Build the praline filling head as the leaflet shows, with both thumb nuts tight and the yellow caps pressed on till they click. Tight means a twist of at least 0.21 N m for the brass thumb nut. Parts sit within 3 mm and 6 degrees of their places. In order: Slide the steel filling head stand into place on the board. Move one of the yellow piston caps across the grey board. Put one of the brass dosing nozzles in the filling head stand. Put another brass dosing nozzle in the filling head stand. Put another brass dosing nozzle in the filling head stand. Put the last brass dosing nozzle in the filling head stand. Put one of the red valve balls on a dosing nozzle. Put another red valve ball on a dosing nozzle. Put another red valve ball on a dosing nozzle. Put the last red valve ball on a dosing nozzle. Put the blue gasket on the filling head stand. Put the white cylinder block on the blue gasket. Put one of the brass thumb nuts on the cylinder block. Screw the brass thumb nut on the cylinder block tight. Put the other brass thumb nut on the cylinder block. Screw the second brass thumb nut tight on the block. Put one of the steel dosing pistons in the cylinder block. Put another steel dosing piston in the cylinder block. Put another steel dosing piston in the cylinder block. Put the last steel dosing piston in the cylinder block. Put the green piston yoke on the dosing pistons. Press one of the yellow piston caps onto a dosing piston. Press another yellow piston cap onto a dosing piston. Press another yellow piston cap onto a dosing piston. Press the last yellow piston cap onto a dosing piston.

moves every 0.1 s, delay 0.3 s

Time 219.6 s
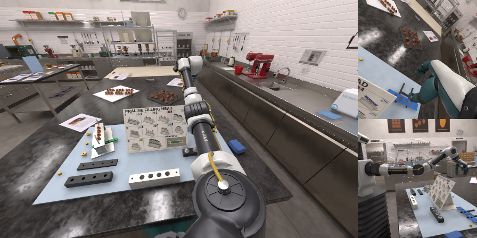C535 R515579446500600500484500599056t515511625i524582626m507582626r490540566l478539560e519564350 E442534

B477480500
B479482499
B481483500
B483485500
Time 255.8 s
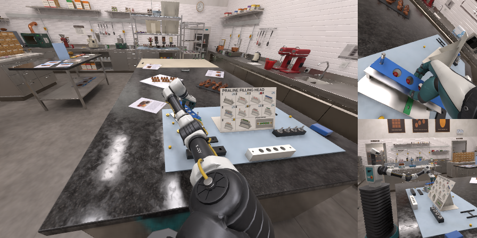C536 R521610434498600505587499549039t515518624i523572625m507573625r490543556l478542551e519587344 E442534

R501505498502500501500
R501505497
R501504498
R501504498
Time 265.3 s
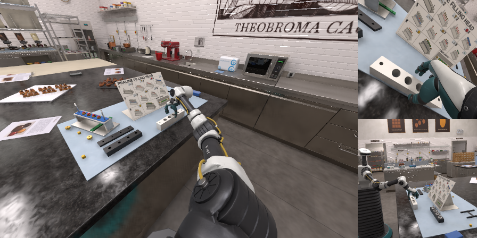C536 R492623433500600499424500565063t515508625i524586626m506586626r490540566l479539559e534587343 E442534

Rt500504500i500496500m500495500
Rt500504500i500496500m500495500
Rt500504500i500495500m500494500
Rt500504500i500494500m500494500
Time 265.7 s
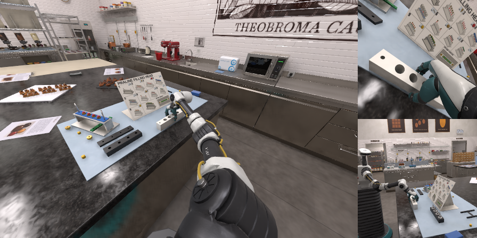C536 R492630433500600500424500565053t515513625i524582626m506580626r490540566l479539559e533589342 E442534

Rt500504500i500494500m500494500
Rt500504500i500493500m500499500
Rt500499500i500493500
R501498497t501507499i499495499m500495498
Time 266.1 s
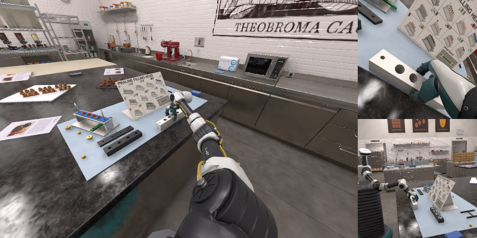C536 R492630433500600500424500565042t515517625i524575626m506573626r490540566l479539559e533589342 E442534

Rt502524495i498488497m500487496r500500497l500500498
Rt503538488i498481494m499481493
Rt504541485i498479493m499479492r500500497l501500497
R501492497500501500500t504541485i498478493m499478492r500500497
R502483497500502500500r500500497l501501498
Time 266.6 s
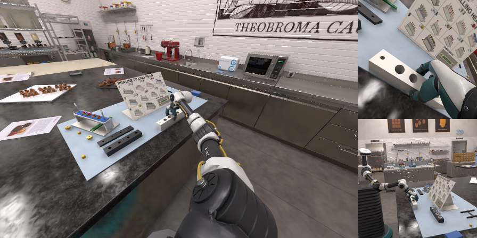C536 R492630433500600500424500565039t515519624i524572626m506572625r490541565l479539558e534589342 E442534

R504471497501506500500r500500497l500500498
R507461496501511500500r500500497l500500498
R510455493500516500500
R512454493500519500500m499478491r500501497l500501498
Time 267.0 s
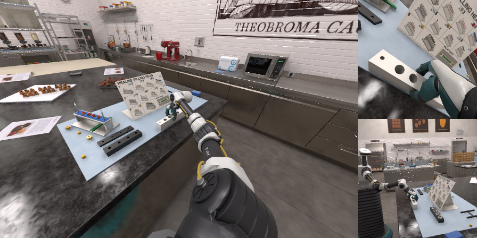C536 R492627433500600500425500567038t515519625i525572625m506572626r490540561l479540555e536588341 E442534

R513456494500520500500
R513459494500520500500
R512461494500520500500r499501499l500501499
R512462493500520500500
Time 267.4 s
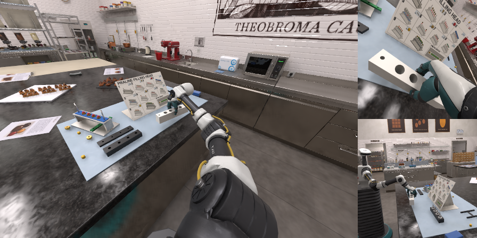C536 R495611431500600500442500582038t515519625i525572625m506572626r490541558l479540553e545582342 E442534

R512463493500520500500
R514464494500520500500t505541484r500501499l500501499
R513466493500520500500
R513467493500521500500
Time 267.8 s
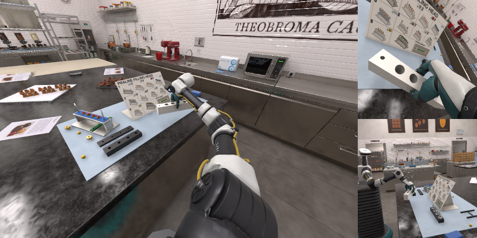C536 R500598430500600500467500594038t515519625i525572625m506572626r490542557l478541552e548577342 E442534

R512468493500520500500
R512470493500520500500
R511474493500519500500
R510480494500517499500
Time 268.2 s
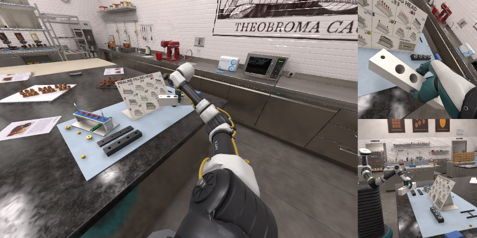C536 R505585429500600500495500600038t515519624i525572625m506572626r490543556l478542551e542578344 E442534

R508488495500513499500
R506498496500510499500
R505502497500506500500
hold
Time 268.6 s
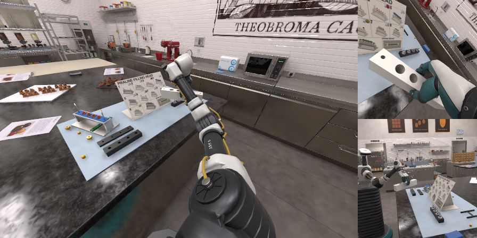C536 R510577427500600501520500598038t515519624i525572625m506572626r490543556l478542551e532579346 E442534

hold
hold
hold
hold
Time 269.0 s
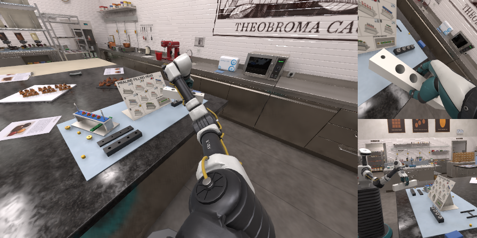C536 R511578427500600500527500596038t515519624i525572625m506572626r490543556l478542551e533579345 E442534

R501496497 B501499503
B502497511
B505494523
B507491536
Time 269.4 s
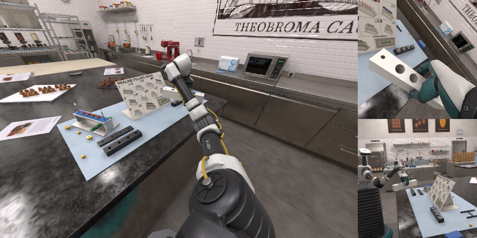C536 R511578427500600500527500596038t515519624i525572625m506572626r490543556l478542551e532579346 E442534

B510488547
B513485558
B515483566
B516481574
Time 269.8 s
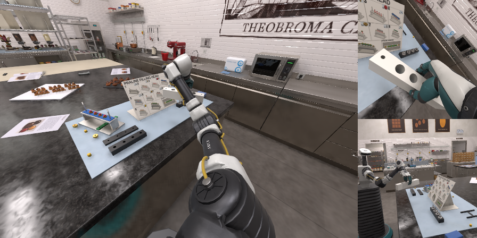C536 R511578427500600500527500596038t515519624i525572625m506572626r490543556l478542551e532579346 E442534

B517480579
B518480582
B518480583
B518480580
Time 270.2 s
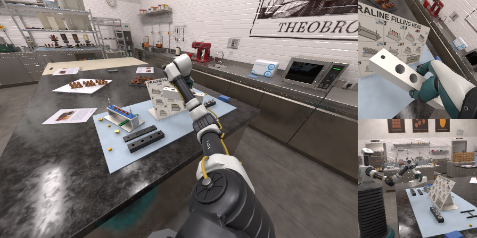C536 R511578427500600500527500596038t515519624i525572625m506572626r490543556l478542551e529579348 E442534

B517481576
B516482571
B514484564
B512487554
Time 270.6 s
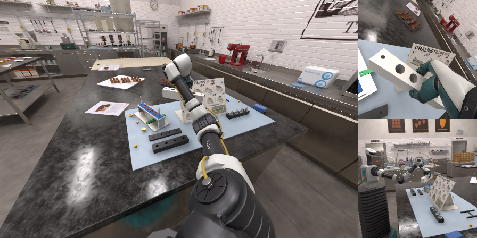C536 R511578427500600500527500596038t515519624i525572625m506572626r490543556l478542551e529579347 E442534

B509490543
B506492531
B503495518
hold
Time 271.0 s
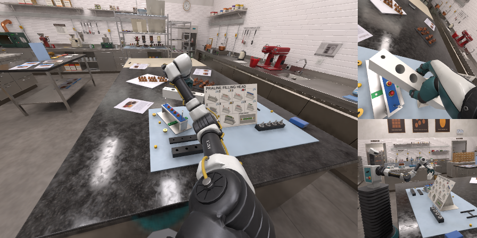C536 R511578426500600500527500596038t515519624i525572625m506572626r490543556l478542551e531579345 E442534

hold
hold
hold
Rt503541484r500501500
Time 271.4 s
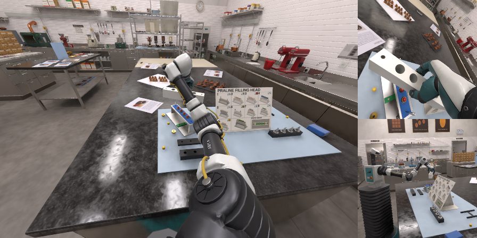C536 R511578426500600500527500596038t516519624i525572625m506572626r490543556l478542551e534579345 E442534

hold
hold
hold
R501490498500503500500
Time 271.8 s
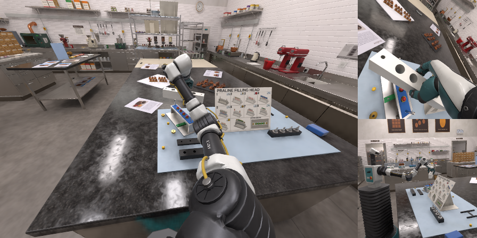C536 R511578427500600500527500596038t515519624i525572625m506572626r490543556l478542551e533579345 E442534

R501486499500506500500
R500486500500511500500
R500489501500514500500
R500493501500517500500
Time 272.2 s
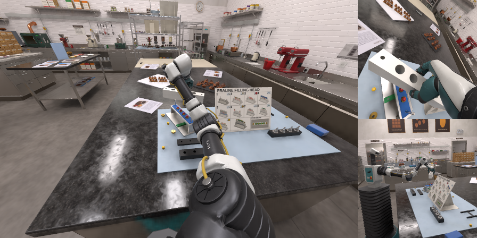C536 R511578427500600500528500596038t515519624i525572625m506572626r490543556l478542551e531579346 E442534

R501496502500519500500
R501499502501520499500
R501500502501520499500
R501503502500520500500
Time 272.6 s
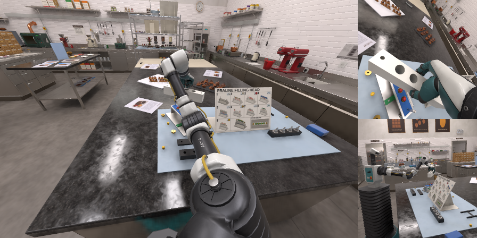C536 R511575428499600500548501588038t514519624i525572625m506572626r490543556l478542551e516576347 E442534

R501504502500520500500
R500507501500519500500
R500509501501517499500
R501512501500515500500
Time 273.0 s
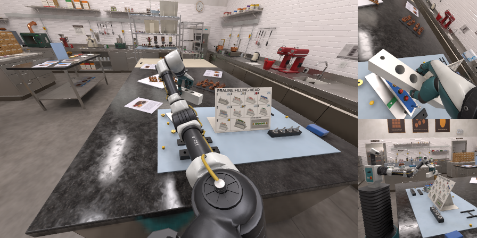C536 R511577430499600500570501571038t514519624i525572625m506572626r490543556l478542551e507572346 E442534

R501514500500512500500
R501513499500508500500
R501511497
R501505497
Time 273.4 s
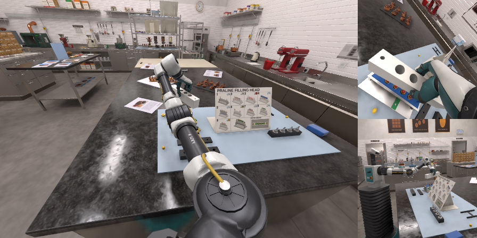C536 R511583432500600500585500553038t514519624i525572625m506572626r490543556l478542551e502567346 E442534

R501499496501501500500
hold
R501495496
hold
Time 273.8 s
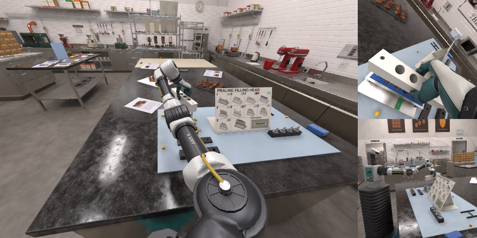C536 R511588433500600500587500549038t514519624i525572625m506572626r490543556l478542551e502569345 E442534

R501496498498500500500t505541484i496477493
R501497499496500498500
R501497500495500497500
R500497498496500497500
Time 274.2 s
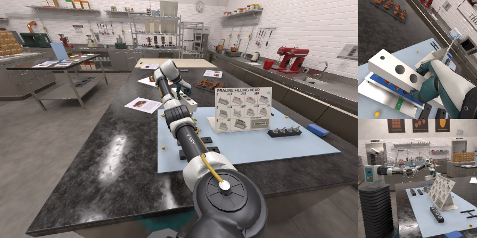C536 R512588433500600500588500548038t514519624i525572625m506572626r490543556l478542551e502568346 E442534

hold
hold
R501497496500500500500
R501498496
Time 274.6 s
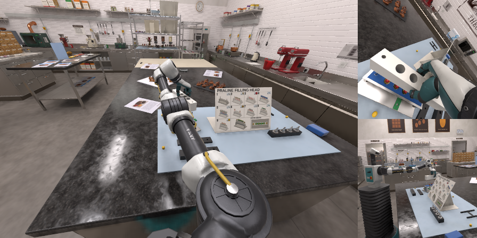C536 R512588433504600494588500548038t516519624i523572626m506572626r490543556l478542551e499557345 E442534

hold
hold
hold
hold
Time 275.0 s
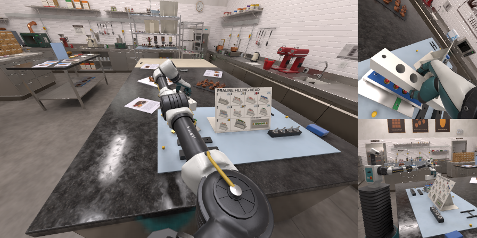C536 R512589434504600493588500547038t516519624i523572626m506571626r490543556l478542551e498555345 E442534

hold
R502497493500498500500t503541484i499477493
R502499492501496500500
R502500493501496500500
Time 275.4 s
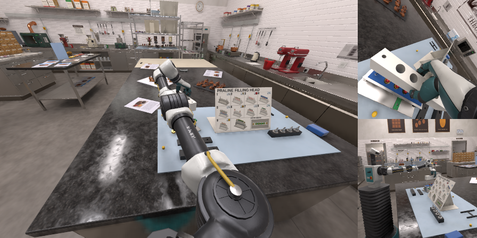C536 R512589434504600493588500548038t516519624i523572626m506571626r490543556l478542551e498555345 E442534

R501499494501498501500
R501497495
hold
R501496496500500500500
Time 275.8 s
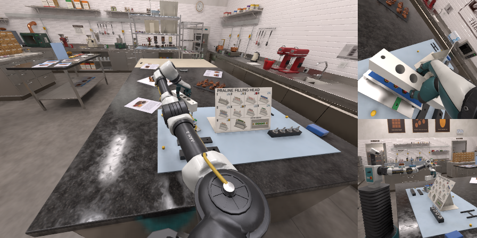C536 R512590433504600494586499551038t515519624i524572626m506572626r490543556l478542551e500565345 E442534

hold
hold
R502496497500501500500
hold
R502496497499501500500
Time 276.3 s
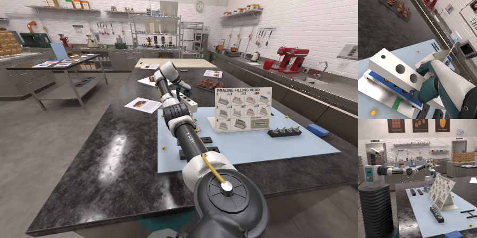C536 R512590433503600494586500551038t515519624i524572626m506572626r490543556l478542551e501567346 E442534

hold
R501496496500501499500
hold
R500497496500500500500
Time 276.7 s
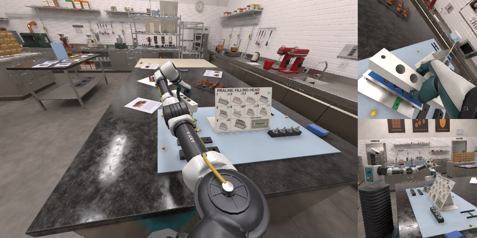C536 R512590433503600493586501550038t515519624i524572626m506572626r490543556l478542551e500563346 E442534

hold
R500496496500499500500
R500497496
R500498495
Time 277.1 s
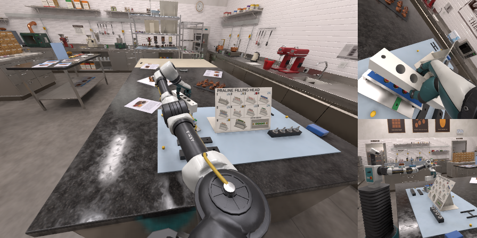C536 R512590433504600493587500550038t515519624i524572626m506572626r490543556l478542551e500563346 E442534

hold
hold
hold
hold
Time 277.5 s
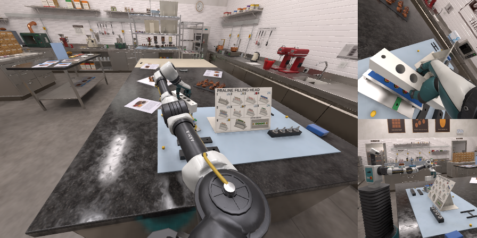C536 R512591433504600493586500550038t516519624i524572626m506571626r490543556l478542551e500564345 E442534

Rt502541484
R501495495
R502495494
hold
R501496495499499500500
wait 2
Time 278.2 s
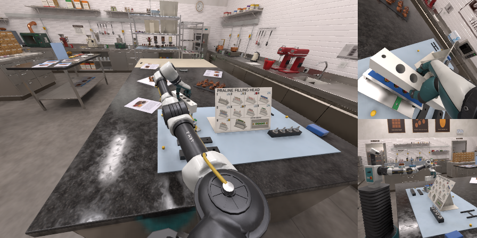C536 R512591433504600493586500550038t516519624i524572626m506571626r490543556l478542551e500565345 E442534

R501496495501500500500
R502497494501501501500
R501497494501501501500
R501497494501501501500
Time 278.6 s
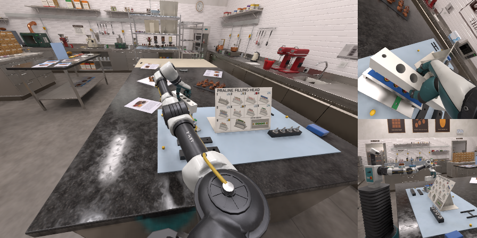C536 R512591432504600493586500551038t516519624i524572626m506571626r490543556l478542551e500565345 E442534

R500496494501501501500
Rt500541484
R501497494
hold
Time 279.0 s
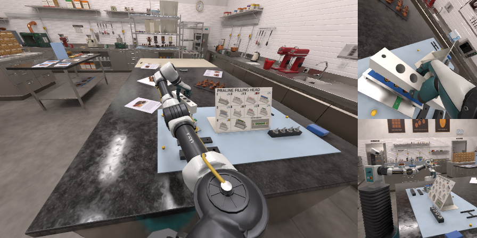C536 R512591432503600495587500549038t516519624i524572626m506572626r490543556l478542551e501568345 E442534

R502497494500499500500
R503497494500498500500
R503497495500498500500
R503496495500498501500
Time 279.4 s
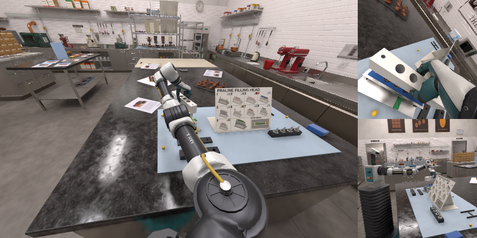C536 R512591432503600495587500549037t516519624i525572626m506572626r490543556l478542551e501568345 E442534

R503496496
hold
R503496496500499500500
R502496496
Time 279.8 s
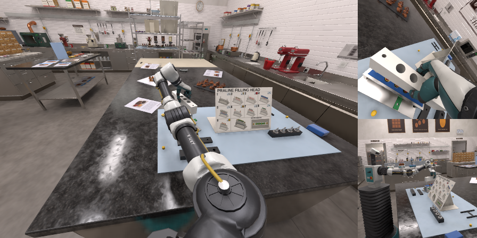C536 R512592432502600495586500551038t516519624i524572626m506571626r490543556l478542551e503571345 E442534

R501496496500500500500
R501496495501501500500
R501497494
R502498494502500501500
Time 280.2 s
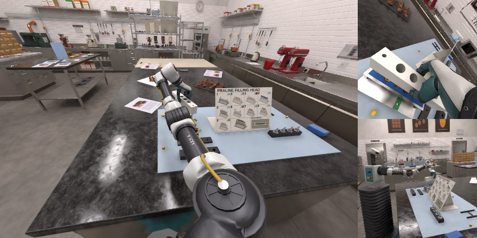C536 R512592432502600496586500552038t516519624i524572626m506571626r490543556l478542551e503571345 E442534

hold
hold
hold
R502499495
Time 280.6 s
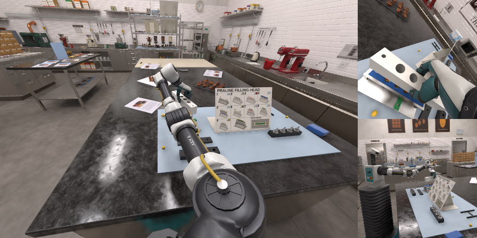C536 R512592432501600498586500551038t516519624i524572626m506571626r490543556l478542551e504573345 E442534

R502502495t499541484m500479492
R501503495
R500502495
R499500495
R499499494
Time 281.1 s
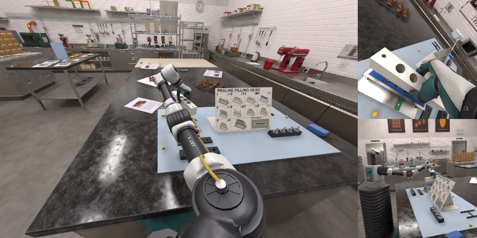C536 R512593432501600498586500551038t516519624i524572626m507571626r490543556l478542551e505574345 E442534

hold
R501498495
R502498495
R503498495
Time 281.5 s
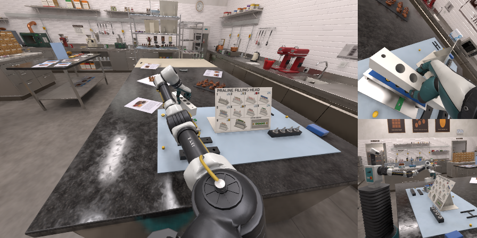C536 R512595431501600498587500550037t516519624i525572626m508572626r490543556l478542551e504575345 E442534

R503498496
R504499497
hold
hold
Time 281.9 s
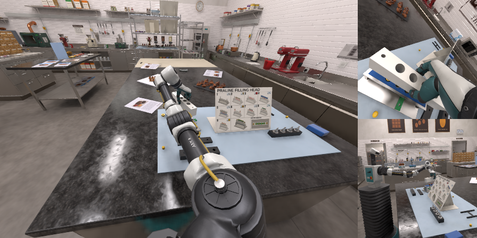C536 R512595431501600498587500550038t516519624i525572626m508572626r490543556l478542551e505575345 E442534

R502497497
hold
R501498496
R500498496
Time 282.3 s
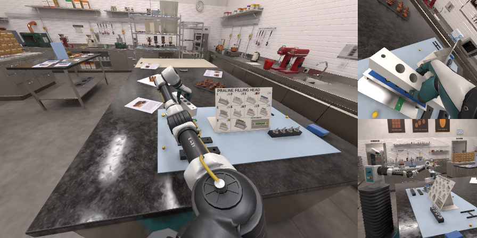C536 R513595432501600498586500550038t516519624i525572626m508571626r490543556l478542551e505575345 E442534

R500499495
hold
R501498495
hold
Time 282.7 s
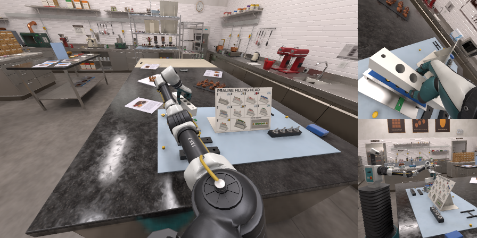C536 R512596432501600498587500550038t516519624i525572626m508571626r490543556l478542551e505575345 E442534

hold
R501497495498498499500
R501496494497497498500
R502496494498499499500
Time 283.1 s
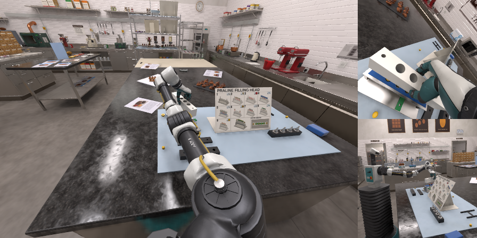C536 R512596432501600498586500550038t516519624i525572626m508572626r490543556l478542551e505576345 E442534

R502496494499502500500
R502496493499504500500
R502496493499504500500
R502496493499501500500
